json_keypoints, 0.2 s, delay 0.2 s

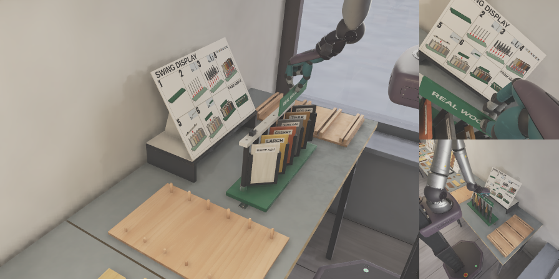R 425 37 272, 7 3 -100, 100 3 7, 0, tips 14 39 124, 23 53 126, 6 53 125, -10 43 56, -22 42 51. Base. Camera 31 1121 773, 47 -71 -53, -83 -56 1
{"arm": {"points": [417.1, 33.4, 391.3, 415.3, 36.2, 270.9, 435.2, 36.9, 272.3], "thumb": [14.3, 39.4, 124.2], "index": [22.8, 52.6, 125.8], "middle": [5.9, 53.0, 124.9], "ring": [-10.1, 43.4, 55.5], "little": [-21.9, 41.6, 50.8]}, "base": [0.0, 0.0, 0.000]}

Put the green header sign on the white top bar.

{"arm": {"points": [446.5, 124.7, 395.7, 445.1, 127.4, 275.3, 465.1, 127.8, 276.7], "thumb": [18.1, 61.4, 114.7], "index": [20.3, 40.0, 120.5], "middle": [5.3, 43.4, 120.0], "ring": [-10.2, 43.7, 55.3], "little": [-21.5, 41.5, 50.8]}, "base": [0.0, 0.2, 0.000]}
